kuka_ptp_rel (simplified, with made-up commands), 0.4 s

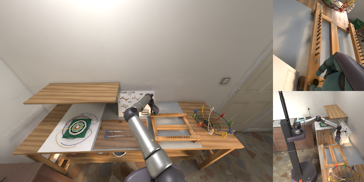R joints -17 88 -67 56 47 72 94, 638 -171 83, 9 15 -98, -52 -84 -17, 13, tips 16 28 124, 15 67 126, 7 44 75, -10 40 66, -21 39 60. Torso joints 851. Base. Camera 30 137 891, 78 -15 -61, -19 -98 0

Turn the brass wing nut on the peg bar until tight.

PTP_REL {A1 0.86, A2 -13.25, A3 13.22, A4 15.67, A5 1.47, A6 -29.08, A7 -53.93}
GRIP(12.8)
SET_thumb({thumb_x -1.8, thumb_y -1.3, thumb_z 0.4})
SET_torso({t1 -2.4})
